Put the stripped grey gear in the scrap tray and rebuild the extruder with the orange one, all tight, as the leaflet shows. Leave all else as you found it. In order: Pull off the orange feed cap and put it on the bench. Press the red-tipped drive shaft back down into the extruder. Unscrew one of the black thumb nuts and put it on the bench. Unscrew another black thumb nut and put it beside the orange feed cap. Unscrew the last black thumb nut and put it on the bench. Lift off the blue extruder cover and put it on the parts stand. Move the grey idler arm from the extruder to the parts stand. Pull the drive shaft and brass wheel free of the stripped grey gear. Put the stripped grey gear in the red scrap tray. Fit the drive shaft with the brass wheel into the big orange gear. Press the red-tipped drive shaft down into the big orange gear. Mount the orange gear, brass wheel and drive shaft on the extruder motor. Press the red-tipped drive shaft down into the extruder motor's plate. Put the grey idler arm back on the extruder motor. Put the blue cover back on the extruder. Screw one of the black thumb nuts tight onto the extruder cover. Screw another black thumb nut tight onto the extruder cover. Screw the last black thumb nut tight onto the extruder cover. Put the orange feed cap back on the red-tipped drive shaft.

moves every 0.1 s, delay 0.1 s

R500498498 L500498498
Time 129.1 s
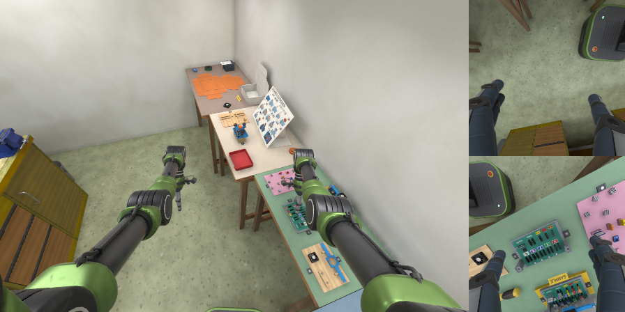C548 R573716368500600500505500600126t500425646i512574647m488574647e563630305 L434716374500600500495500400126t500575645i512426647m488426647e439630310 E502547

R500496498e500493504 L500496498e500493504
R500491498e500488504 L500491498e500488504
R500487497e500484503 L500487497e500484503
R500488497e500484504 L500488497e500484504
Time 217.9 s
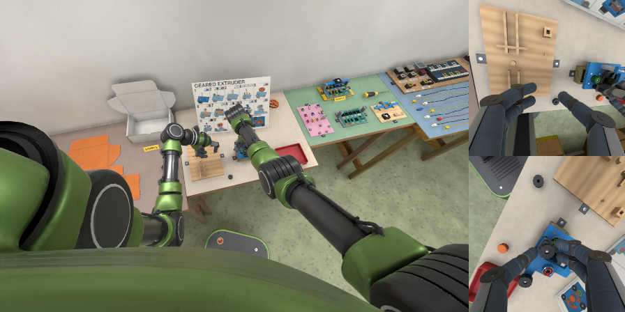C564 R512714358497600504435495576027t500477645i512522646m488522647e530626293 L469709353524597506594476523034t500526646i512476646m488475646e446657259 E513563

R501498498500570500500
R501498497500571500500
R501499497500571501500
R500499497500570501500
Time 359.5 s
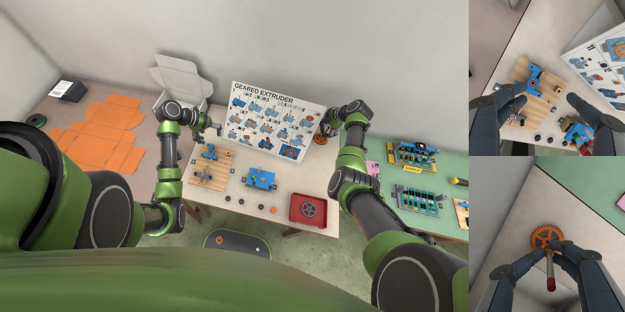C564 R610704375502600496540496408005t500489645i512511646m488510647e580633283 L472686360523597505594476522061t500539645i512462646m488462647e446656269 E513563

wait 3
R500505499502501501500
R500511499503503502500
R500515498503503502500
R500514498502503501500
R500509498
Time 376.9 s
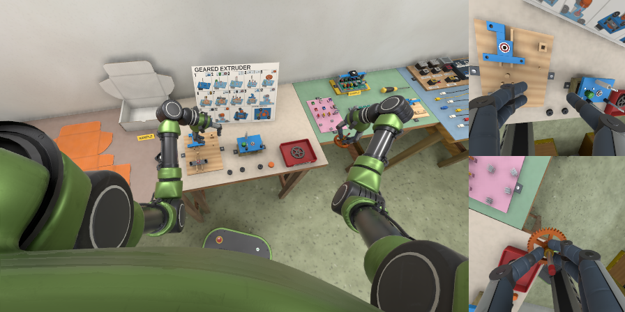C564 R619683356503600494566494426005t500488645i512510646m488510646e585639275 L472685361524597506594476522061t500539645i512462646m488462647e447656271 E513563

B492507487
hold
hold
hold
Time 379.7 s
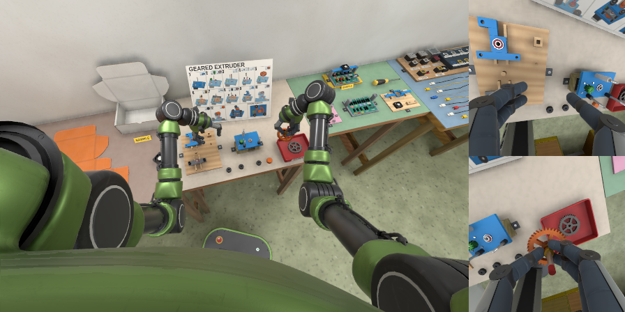C564 R549679362505600500600495501005t500488645i512510646m488510646e558642278 L472686360523597505594476522061t500539645i512462646m488462647e446656269 E513563

R439500504500479500500
R441501504501480500500
R443502503501480500500
R447502503501481500500
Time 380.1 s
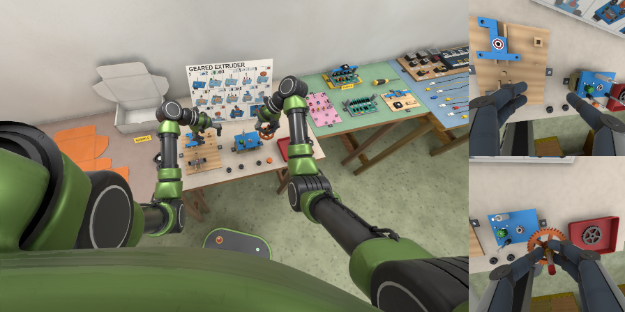C564 R531680364506600502597494522005t500488645i512510646m488510646e552640281 L472686360523597505594476522061t500539645i512462646m488462647e446656269 E513563

R455501502500484499500
R470500501500490500500
R485500500500495500500
R496499499
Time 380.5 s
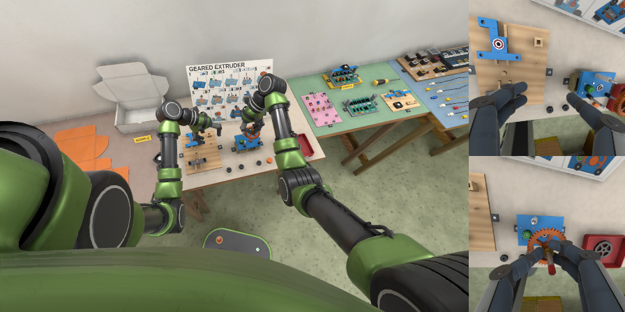C564 R518681365506600503592493538005t500488645i512510646m488510646e545636285 L472686360523597505594476522061t500539645i512462646m488462647e446656269 E513563

hold
hold
hold
hold
hold
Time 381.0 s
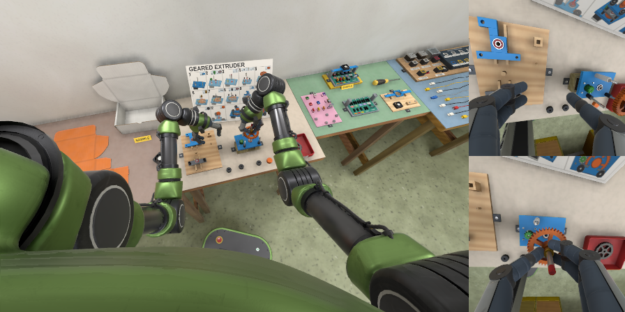C564 R517681365506600503592494539005t500488645i512510646m488510646e544636286 L472686360523597505594476522061t500539645i512462646m488462647e446656269 E513563

hold
hold
R502499499
hold
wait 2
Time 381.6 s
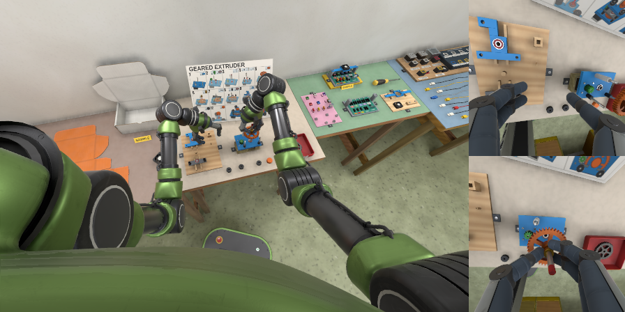C564 R517681365506600503592494539005t500488645i512510646m488510646e544636286 L472686360523597505594476522061t500539645i512462646m488462647e446656269 E513563

R501508499501497501500m500495498
R501517499501495501500
R502525498
R501526499500497501500t500505499m500496499
R501524499
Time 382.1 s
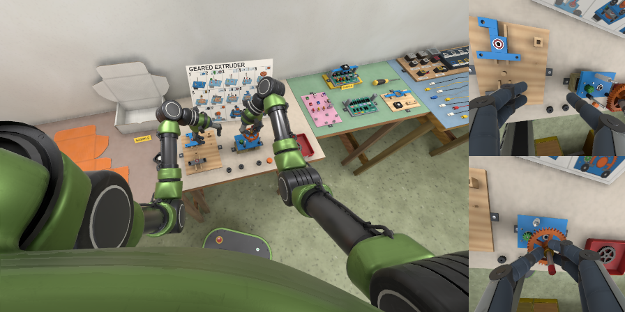C564 R517686365505600504590494542005t500488645i512510646m488510646e545636285 L472686360523597505594476522061t500539645i512462646m488462647e446656269 E513563

R501520499
R501515499
R501511498
R501509498
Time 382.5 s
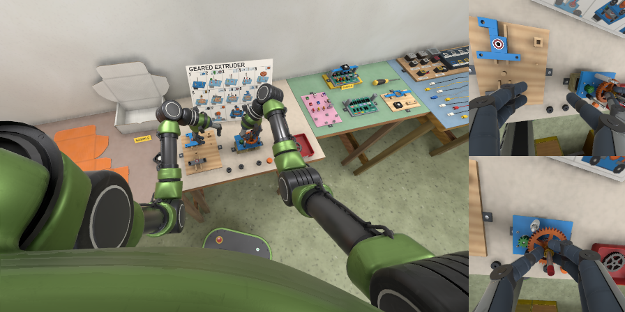C564 R517693365504600503590495543005t500488645i512510646m488511647e545636285 L472686360523597505594476522061t500539645i512462646m488462647e446656269 E513563

R501508498t500504499i500497499m500496499
R500506499t500501500i500499500m500499500
Rt500499500i500501500m500501500
R500500499t500498500i500502500m500502500
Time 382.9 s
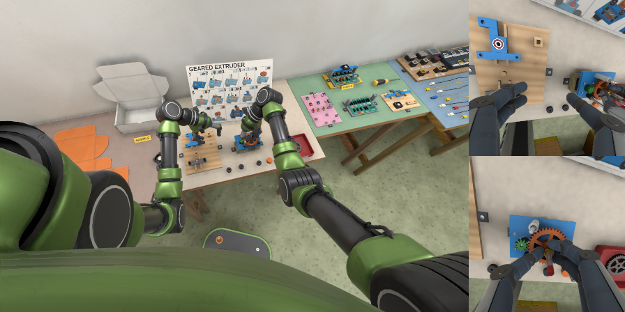C564 R517696365504600504590495543006t500488646i512511647m488511647e545636285 L472686360523597505594476522061t500539645i512462646m488462647e446656269 E513563

Rt500496500i500503500m500504500
Rt500496500i500504500m500504500
hold
hold
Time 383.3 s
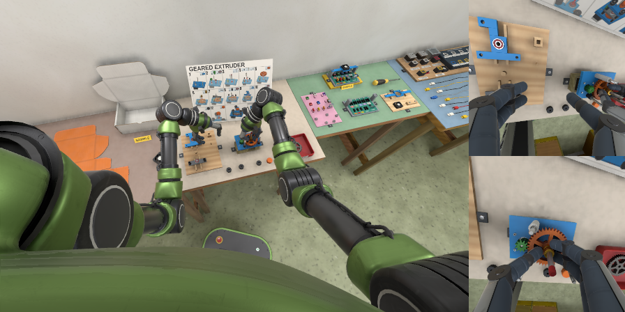C564 R517696365504600504590495543012t500484646i512513647m488514647e545636285 L472686360523597505594476522061t500539645i512462646m488462647e446656269 E513563

hold
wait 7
R501487499499500503500
R501474499497500506500
R502462500494500511500
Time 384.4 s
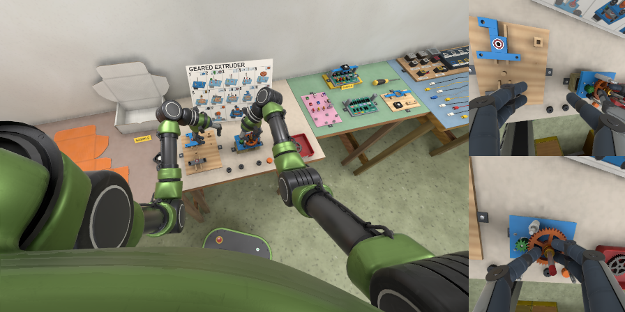C564 R517694365503600503590496543016t500483646i512516647m488516647e545636286 L472686360523597505594476522061t500539645i512462646m488462647e446656269 E513563

R504459500491500515500
R511468504491500517500
R518481507491500516500
R519495508493500512500
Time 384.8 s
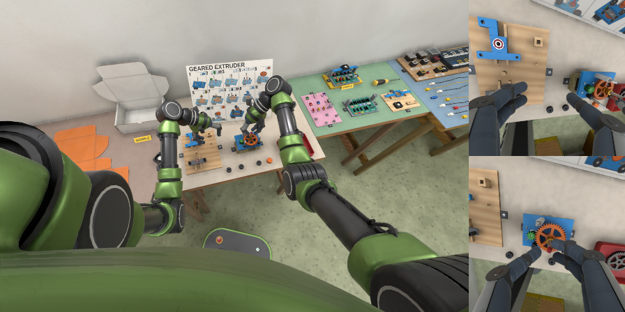C564 R519682366487599495589514543016t500483646i512516647m488516647e550632291 L472686360524597505594476522061t500539645i512462646m488462647e446656269 E513563

R516503506495500508500
R509506503498500505500
R504507500
R501506499
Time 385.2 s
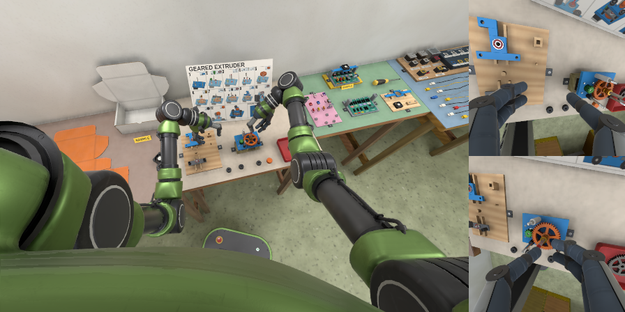C564 R523683368478597489587525542016t500483646i512516647m488516647e553628295 L472686360523597505594476522061t500539645i512462646m488462647e446656268 E513563

R501508497
R501511497
R501513497
R500514497t500501500
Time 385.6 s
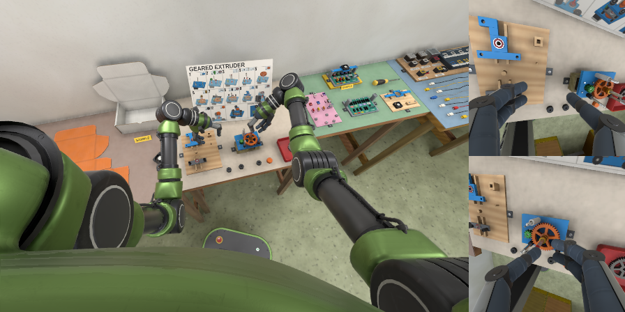C564 R523685369476596489587526542016t500482646i512516647m488516647e553627296 L472686360524597505594476522061t500539645i512462646m488462647e446656269 E513563

R500514497
R500515496
R500514496
hold
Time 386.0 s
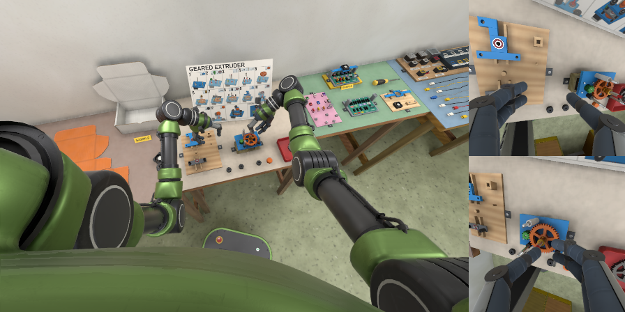C564 R523687369475596489587527542016t500483645i512516647m488516647e553627296 L472686360523597505594476522061t500539645i512462646m488462647e446656269 E513563

R501510496
hold
hold
R500511496
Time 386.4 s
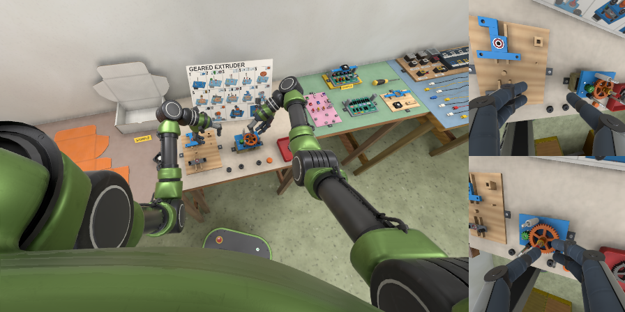C564 R523687369475596490587527542016t500482645i512516647m488516647e554627296 L472686360523597505594476522061t500539645i512462646m488462647e446656270 E513563

R500513496
Rt500502501
hold
hold
hold
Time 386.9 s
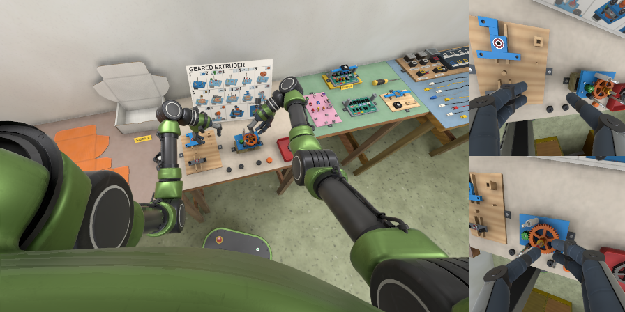C564 R523687369474596489587528542016t500482645i512516647m488516647e554627297 L472686361523597505594476522061t500539645i512462646m488462647e446656270 E513563

R501511496t500502502
R500509496
R500507496
R499506497
R499504497
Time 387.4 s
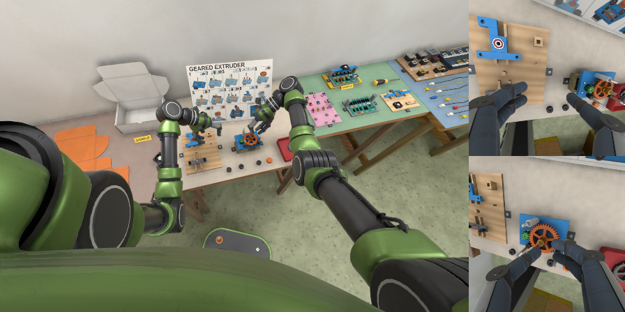C564 R523687369475596489587527542016t500483646i512516647m488516647e554627296 L472686360523597505594476522061t500539645i512462646m488462647e446656270 E513563

R499502497t500502500
R500500497500500498500
R500498498
R500496498
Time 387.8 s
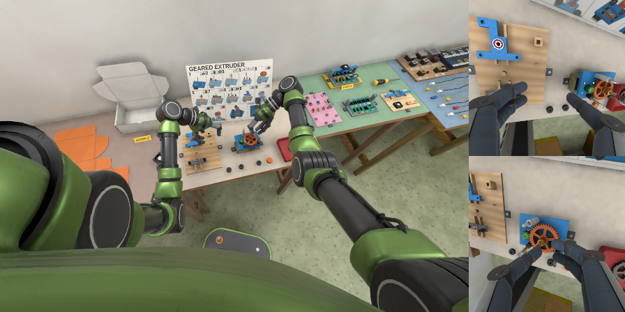C564 R523687368476596489587527542015t500484646i512516647m488516647e553627295 L472685360523597505594476522061t500539645i512462646m488462647e446656269 E513563

R499493498
R498489497502501496500t500499499
R496486496503503493500
R491488493504504491500
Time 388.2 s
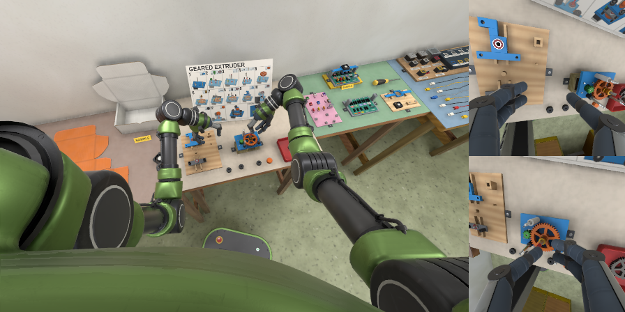C564 R523684368479597491588523541015t500484646i512516647m488516647e552629293 L472685360523597505594476522061t500539645i512462646m488462647e446656269 E513563

R487493491504504491500t500499500
R488497493
R493499495
hold
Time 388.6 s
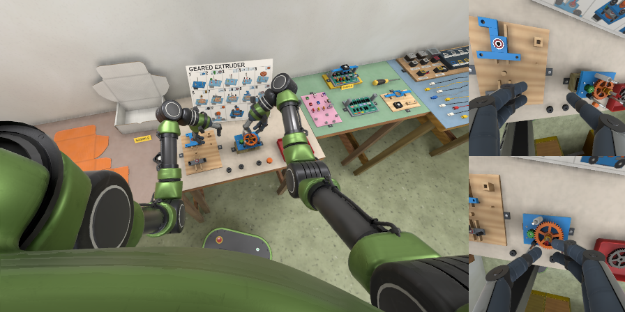C564 R519682366487599495591514539015t500483646i512516647m488516647e549633290 L472685360524597505594476522061t500539645i512462646m488462647e446656269 E513563

hold
hold
hold
hold
R487499494501501499500t500492500i500508500m500508500 L491497505t500495500i500505500m500505500
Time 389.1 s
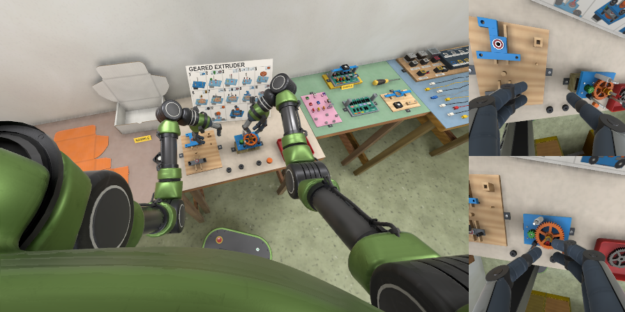C564 R519682366487599494591514538015t500483646i512516647m488516647e549633289 L472686360523597505594476522061t500539645i512462646m488462647e446656269 E513563

R472499488501502498500t500483500i500517500m500516500 L481496512500498500500
R453500482501503497500t500476500i500524500m500523500 L470495520499492501500i500505500m500505500
R441500477501503497500t500473500i500527500m500527500 L463497524499485502500t500495500i500505500m500505500
R434500475501504496500t500472500i500528500m500528500 L460498526498480503500t500495500i500505500m500505500
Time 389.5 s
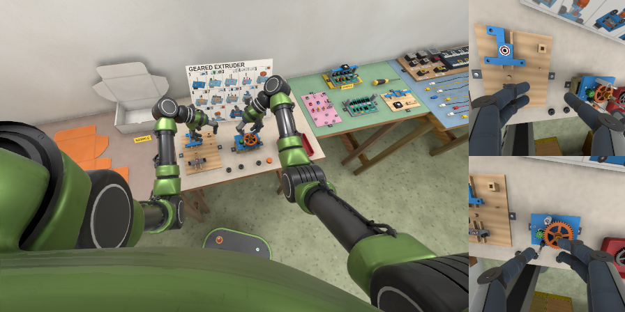C564 R512682363489599495592512537043t500469646i512529647m488529647e546635287 L467685363523597506594476525052t500535645i512466647m488466647e445655272 E513563

R431499473501504496500i500521499m500521499 L459499527498478503500t500499500i500501500m500501500
R431499473501504497500m500513499 L460499527499478503500t500495499i500504499m500504499
R432499473501504497500 L460499528499478503500t500499500i500501500m500502500
R432499473501504497500i500502500 L460499527500477503500t500495499i500504499m500504499
